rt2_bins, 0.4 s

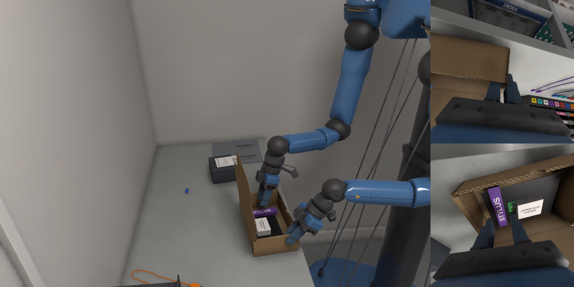R 482 -12 83, 27 11 -96, -3 99 10, 37. L 431 173 60, 62 3 -79, -5 100 0, 13. Base. Camera 678 952 885, -3 -87 -49, -99 8 -8

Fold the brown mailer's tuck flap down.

0 129 122 161 186 154 82 172 128 128 128 128 128 128 228 128 128 128
